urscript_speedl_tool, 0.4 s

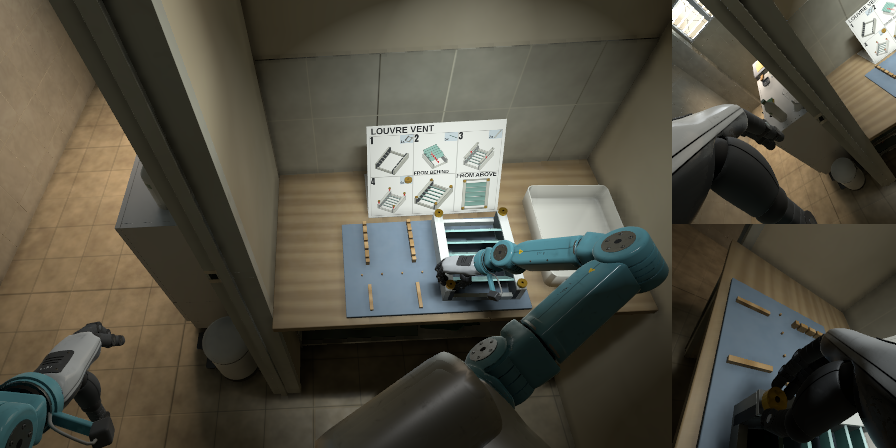R 271 1121 576, 0 100 0, -88 0 48, 21, tips 15 28 124, 21 64 125, 4 65 125. L -332 616 178, 0 100 0, 18 0 -98, 96, tips 15 12 123, 21 -106 124, 4 -106 125. Base. Camera 1216, -3 82 57, 100 4 0

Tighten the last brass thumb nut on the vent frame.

speedl(in_tool([-0.002, 0.004, 0.000, -0.01, 0.00, 2.05]), a=5) # right
rq_move(239) # right
set_thumb([0.001, 0.012, -0.005]) # right
set_index([0.000, -0.004, -0.002]) # right
set_middle([0.000, -0.001, -0.001]) # right
speedl(in_tool([0.000, 0.000, 0.000, 0.00, 0.00, 0.00]), a=5) # left
rq_move(0) # left
set_thumb([0.000, 0.000, 0.000]) # left
set_index([0.000, 0.000, 0.000]) # left
set_middle([0.000, 0.000, 0.000]) # left
set_base([0.000, 0.000, 0.000])
